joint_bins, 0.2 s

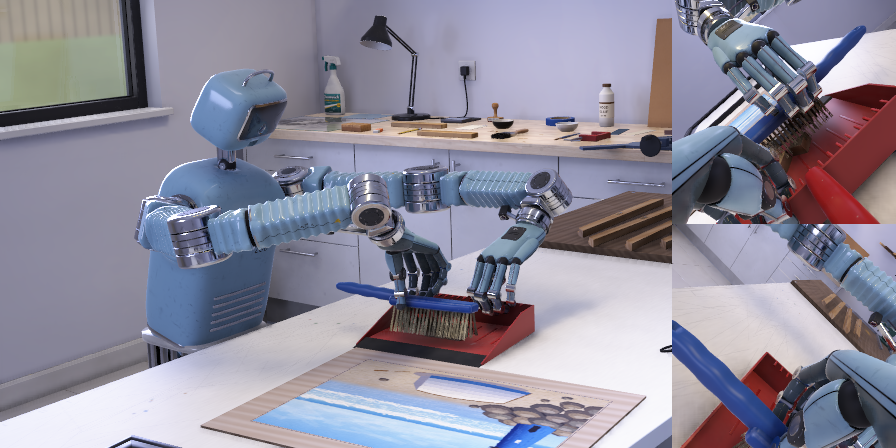R joints 99 56 -63 72 128 -78 -63, 602 -48 73, 5 -9 -99, -16 98 -9, 33, tips 16 60 129, 25 109 128, 6 109 128, -11 108 123, -28 106 106. L joints 102 40 -73 26 139 -88 -83, 691 82 39, 0 0 -100, 5 100 0, 0, tips 16 -79 125, 23 -94 126, 6 -93 126, -12 -90 121, -28 -92 106. Torso joints 220. Camera 1757 -1560 598, -64 74 -20, 76 65 -5

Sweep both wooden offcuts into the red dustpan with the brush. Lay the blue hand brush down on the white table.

129 135 133 124 131 117 124 42 128 128 128 128 128 128 128 128 128 128 128 128 128 128 128 128 128 128 129 128 128 128 0 128 128 128 128 128 128 128 128 128 128 128 128 128 128 128 128
